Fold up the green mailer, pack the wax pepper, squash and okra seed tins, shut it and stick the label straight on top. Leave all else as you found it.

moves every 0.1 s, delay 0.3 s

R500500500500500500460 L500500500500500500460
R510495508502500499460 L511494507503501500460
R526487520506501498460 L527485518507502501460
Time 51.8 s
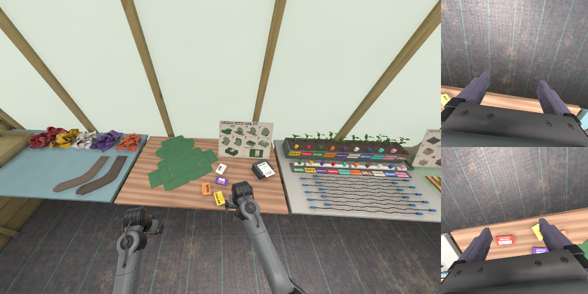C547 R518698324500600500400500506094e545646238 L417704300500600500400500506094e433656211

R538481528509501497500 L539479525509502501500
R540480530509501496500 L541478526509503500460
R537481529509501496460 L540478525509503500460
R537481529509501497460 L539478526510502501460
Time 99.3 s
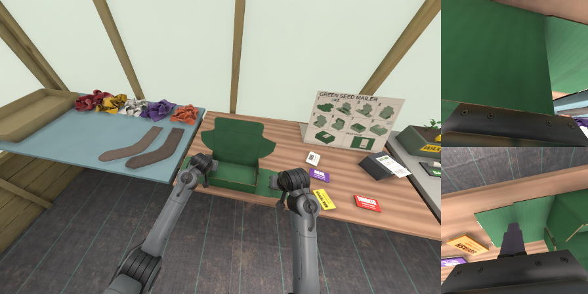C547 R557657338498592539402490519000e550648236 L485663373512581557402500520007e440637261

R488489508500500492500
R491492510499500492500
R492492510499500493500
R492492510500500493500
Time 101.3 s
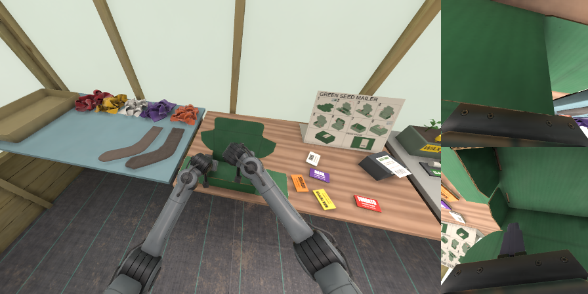C547 R532647365542579545409538518000e560620268 L485663372512581557402500520007e440637261

R509488489499502507500
R520478481498504513500
R533484479498504515500
R541496480499502513500
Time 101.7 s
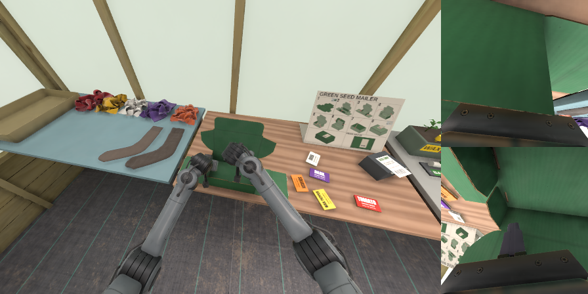C547 R533644364538581544408533519000e561622267 L485663372512581557402500520007e440637261

R545504481499501511500 L501510497
R546507482499501510500 L501511496
R547511483499501507500 L501512496
R547515484500501504500 L502514496
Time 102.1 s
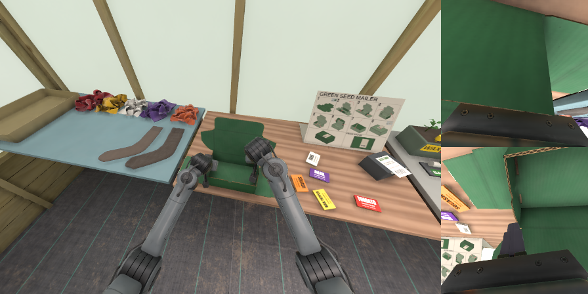C547 R547640356524588542404516522000e563634257 L485663373512581557402500521007e440637261

R545517485500500503500 L502515496
R543520486499500503500 L502516496
R536529489
R527536492498500500500
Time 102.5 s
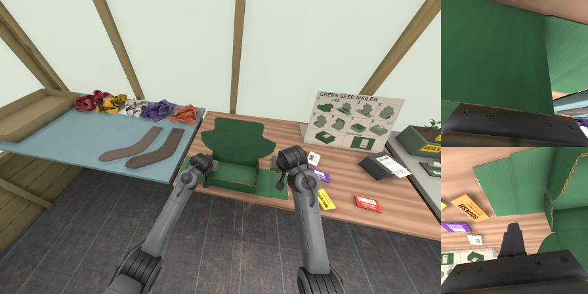C547 R568645349515590541403506522000e564641247 L485663372512581557402501521007e441637261

R515524494498500500500
R506507497
R501501498
hold
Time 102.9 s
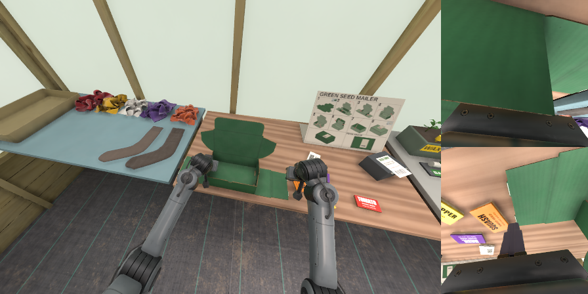C547 R581658346512591539403504522000e566644242 L485663372513581557402501521007e441637261

hold
hold
R502500497
hold
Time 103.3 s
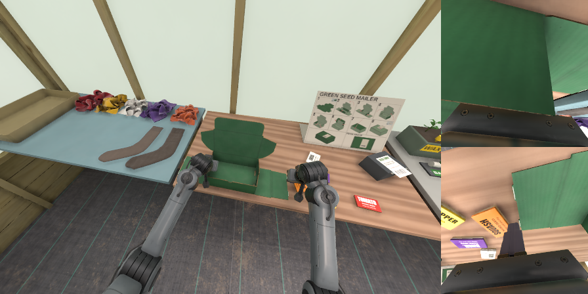C547 R582658346512591539403503522000e566644242 L485663372513581557402501521007e441637261

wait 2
R501512496
R501522495
R502520495
R501511497
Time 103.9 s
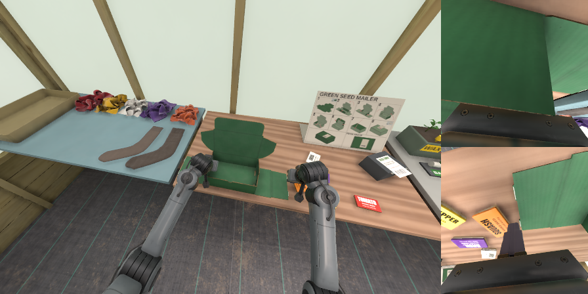C547 R582659346512591539403503522000e566645241 L485663372513581557402501521007e441637260

R498506499
R496503499
R492503500
R489503501
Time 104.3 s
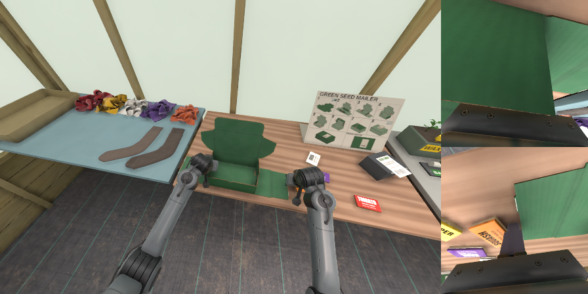C547 R582665345512591539403504522000e567646239 L485663372513581557402501521007e440637261

R491503500
hold
R492503499
hold
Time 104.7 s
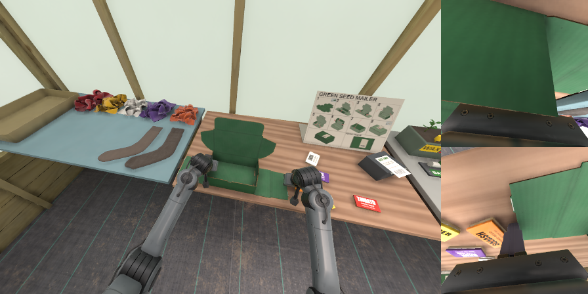C547 R580665345513591539403505523000e568646239 L485663372513581557402501520007e440637261

R492502499
R492499499
R492495499
R492488500
R490482501
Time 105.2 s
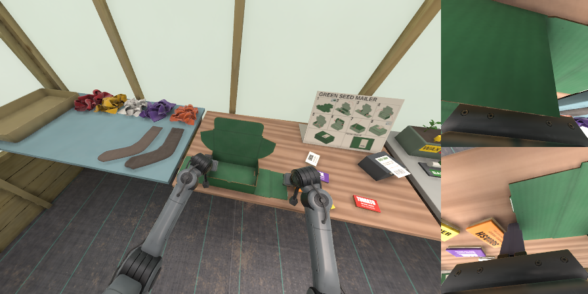C547 R580665345514591539403505523000e568646239 L485663373513581557402501520007e440637261

R486479501500500503500
R481478502499500504500
R473481504499499509500
R466487506499499514500
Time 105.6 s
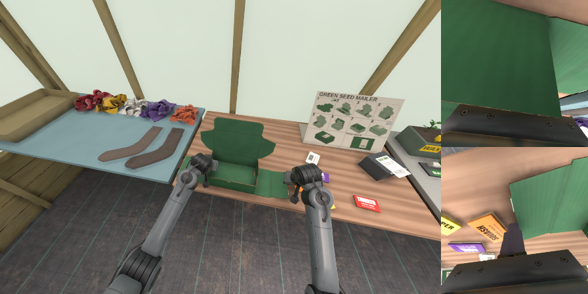C547 R578658346513591538403504523000e566644242 L485663373513581557402501520007e440637261

R462504506499499513500
R466515505499500509500
R478520502498500505500
hold
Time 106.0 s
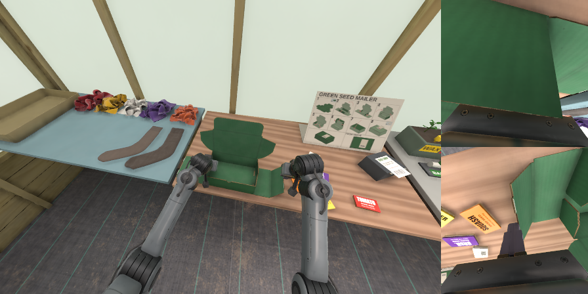C547 R567650349499592538403490522000e555641248 L485663373512581557402501520007e440637260

hold
hold
hold
hold
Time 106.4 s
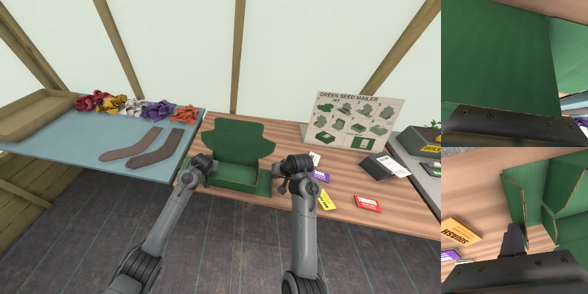C547 R561655350495593537403487522000e553641248 L485663373512581557402501520007e440637261

R501510499499500496500
R503520501498500493500
R506524499497500492500
R507521496498500492500
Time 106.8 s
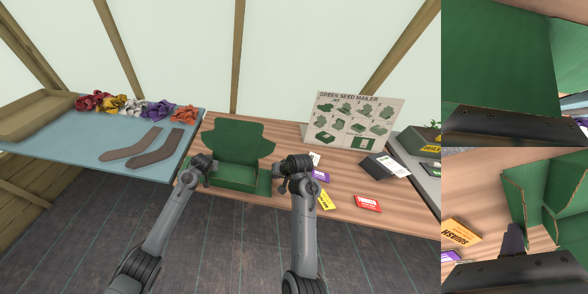C547 R561656350498593536403489522000e554641248 L485663373512581557402501520007e440637261

R501518496499500495500
R494513498
R492504499
R492499498500500502500
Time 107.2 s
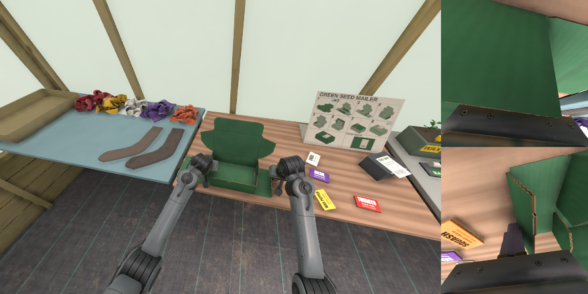C547 R563664350508594534403500523000e561642246 L485663373512581557402501520007e440637261

R492491498502500505500
R490483499504499507500
R485479501506499508500
R480479502507500507500
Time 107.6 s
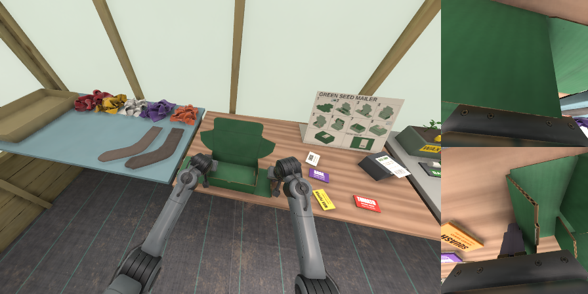C547 R562663351507594534403499524000e560642246 L485663373513581557402501520007e440637261

R475480503506500502500
R471483504503500497500
R471486506500500491500
R473488508499499487500
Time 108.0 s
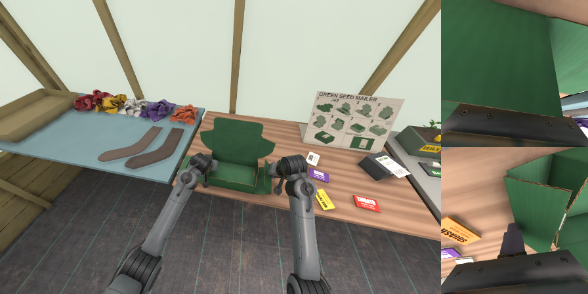C547 R558653352500591542403489523000e555642247 L485663373513581557402501520008e440637261

R477488509500499485500
R480487509501500485500
R480491510500500485500
R477498509499499486500
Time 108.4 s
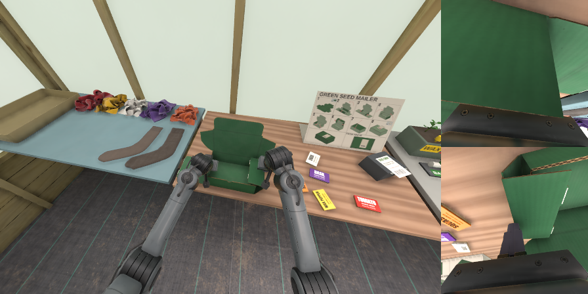C547 R546644355517589542403508522000e562635255 L485663373512581557402501520008e441637261

R477505508500499487500
R480510508501499489500
R484513507501499492500
R488513506500499495500
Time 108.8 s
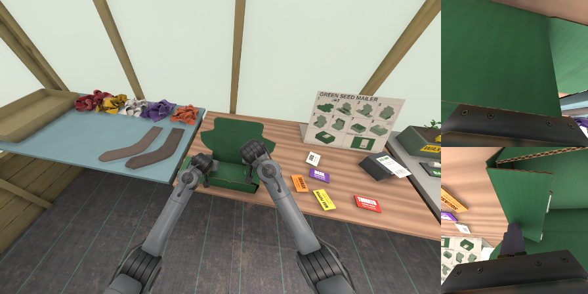C547 R536643360536583542407530522000e563625265 L485663373512581557402501520007e441637261

R493508502
hold
hold
hold
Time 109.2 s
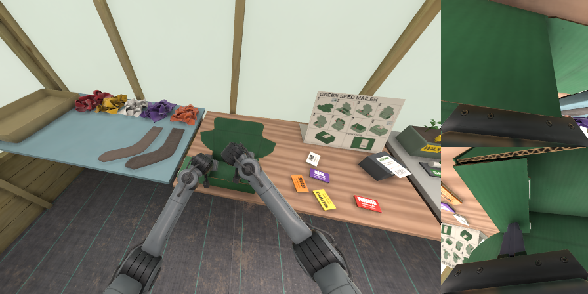C547 R530647364543579543410538521000e559620268 L485663373512581557402501520007e441637261

hold
hold
R501503497
R501504497
hold
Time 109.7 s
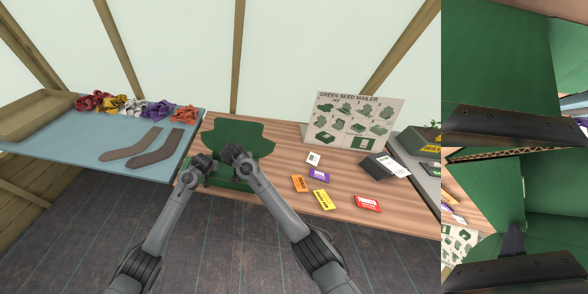C547 R530647364543579543410537521000e560620268 L485663373512581557402501520007e440637261

hold
hold
R500512499
R499523500500499500500
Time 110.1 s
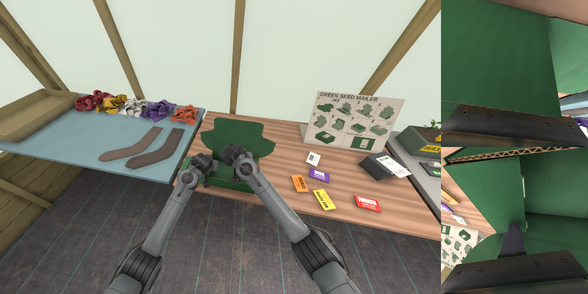C547 R530647364543579543410537521000e560621268 L485663373512581557402501520007e441637261

R501526499
R506526497
R511524495
R515521494
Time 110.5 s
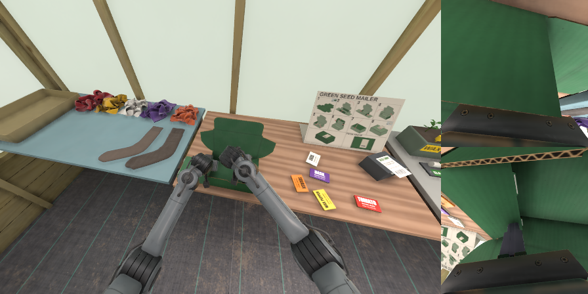C547 R530656365543579544410538520000e560622267 L485663373512581557402501520007e441637261

R518515493
R519511493
R518507493
R516505494
